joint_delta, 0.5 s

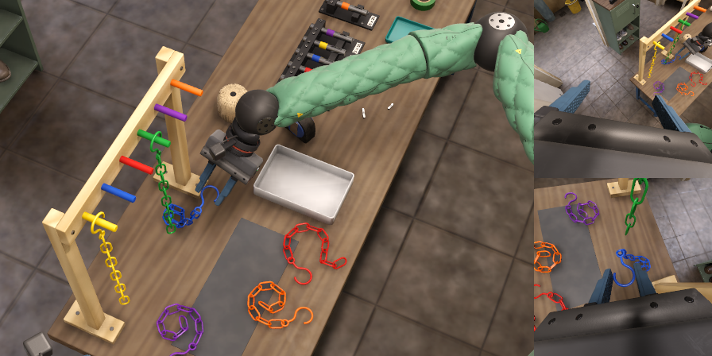R joints 74 63 -79 105 -85 53 -45, 812 -304 134, 32 51 -80, 95 -22 24, 37. L joints 88 49 -43 102 -92 88 -13, 796 265 621, 56 -47 -68, -81 -51 -31, 110. Torso joints 629. Camera 417 520 1665, 17 -50 -85, -95 -32 0

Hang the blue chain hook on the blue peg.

R586513498566440618426490
